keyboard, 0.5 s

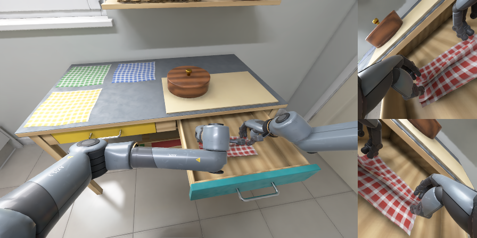R 299 519 393, 0 100 0, -21 0 98, 28, tips 17 25 123, 26 69 125, 6 69 124, -13 40 66. L 112 518 365, 0 100 2, 9 2 -100, 28, tips 17 -24 123, 26 -69 124, 6 -69 124, -13 -40 66. Base. Head 0 45. Camera 1220, 0 71 71, 100 0 0

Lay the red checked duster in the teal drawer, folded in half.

R> f12 s2 x1 L> f12 s1 z3 thumb 0 1 1 index 0 -1 1 middle 0 -1 0 ring 0 0 1
